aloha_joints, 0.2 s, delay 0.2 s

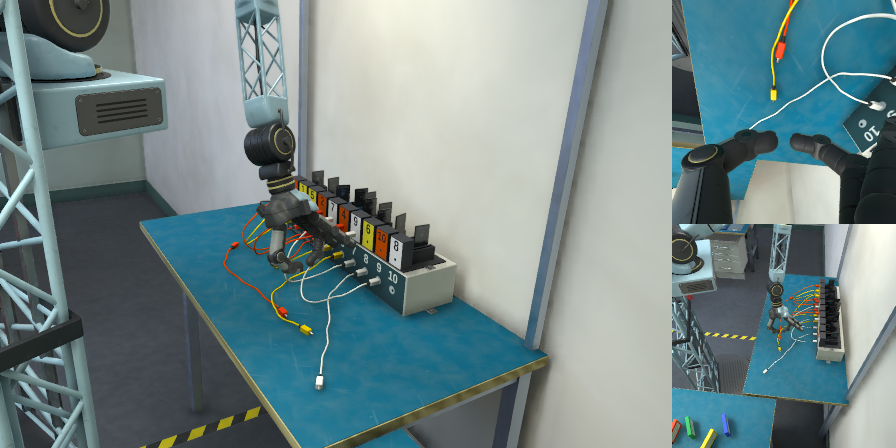R joints -13 66 -21 130 2 -16 9, 475 -155 953, 4 -34 -94, 99 -10 8, 13, tips 0 -19 158, 30 125 157, 0 17 160, -30 122 159. Torso joints 842. Camera -370 -868 1493, 74 56 -37, 61 -79 4
[-0.230, 1.159, -0.366, 2.262, 0.040, -0.272, 0.160, 0.09, 0.000, -0.019, 0.158, 0.030, 0.125, 0.157, 0.000, 0.017, 0.160, -0.030, 0.122, 0.159, 0.842]

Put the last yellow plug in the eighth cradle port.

[-0.174, 1.316, -0.313, 2.145, 0.075, -0.288, 0.198, 0.09, 0.000, -0.020, 0.158, 0.030, 0.124, 0.158, 0.000, 0.017, 0.160, -0.030, 0.126, 0.156, 0.842]
